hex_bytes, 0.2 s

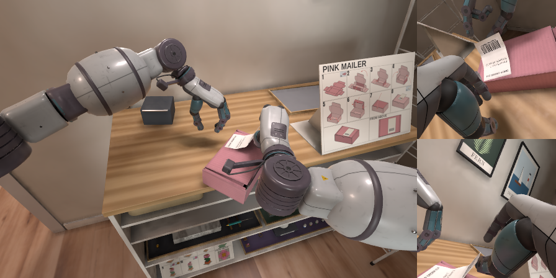R 153 359 467, 5 64 76, 27 -74 61, 18, tips 22 30 153, 23 83 155, 9 54 93. L 2 420 550, 0 100 0, -100 0 8, 36, tips 22 -30 153, 30 -86 155, 6 -86 155. Base. Head 4 41. Camera 510, 0 66 75, 100 0 0

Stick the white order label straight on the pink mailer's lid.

81380A80D847913708D988008008008008008008008008008C78066F18797B86C2CAE8037AC8007FD85380280185E801800800800800800
